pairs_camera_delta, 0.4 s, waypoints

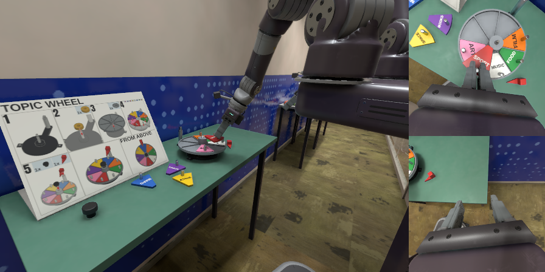R 434 -157 1037, -58 64 51, 45 -28 85, 62. L 58 -8 791, -49 78 39, 26 -29 92, 10. Base. Camera 361, 3 -95 -32

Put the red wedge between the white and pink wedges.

R: position x=+0 y=+0 z=+0 | L: position x=+5 y=+22 z=+16 rotation rx=+0.8 ry=-0.2 rz=+0.6 grip=-10 | base forward=+0 left=+0 turn_left=+0.0
